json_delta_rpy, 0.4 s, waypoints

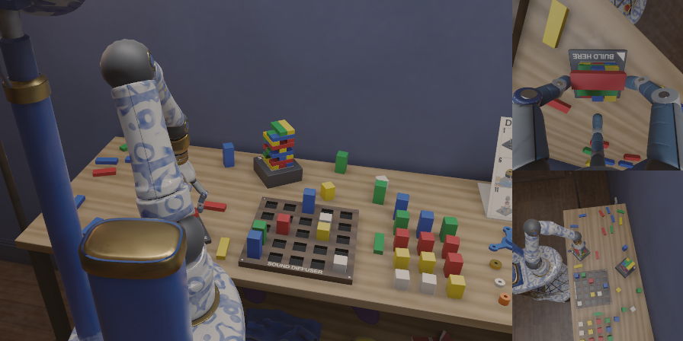R 400 67 95, -1 0 -100, 7 100 0, 82, tips 0 -50 147, 44 26 147, -40 23 147. Base. Camera -674 -199 915, 84 5 -54, 6 -100 0

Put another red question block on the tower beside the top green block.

{"arm": {"position": {"x": 1.9, "y": 0.1, "z": -21.4}, "rotation": {"roll": 0.0, "pitch": 0.0, "yaw": 0.5}, "grip": 0.56, "thumb": {"thumb_x": 0.0, "thumb_y": 1.9, "thumb_z": -0.1}, "index": {"index_x": -1.9, "index_y": -2.2, "index_z": 0.0}, "middle": {"middle_x": 0.1, "middle_y": -0.2, "middle_z": 0.0}}}
